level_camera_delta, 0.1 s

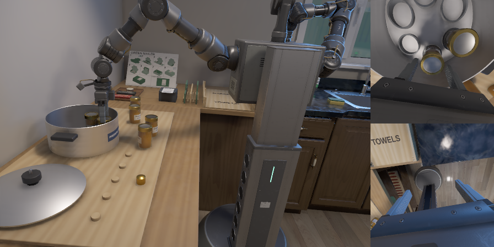R 570 174 1479, 0 100 0, 100 0 4, 110. L -319 388 985, 0 100 0, -14 0 99, 68. Base. Camera 508, 2 37 93, 100 -7 0

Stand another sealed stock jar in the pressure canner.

R501500500500500500500 L501462502 B500500500
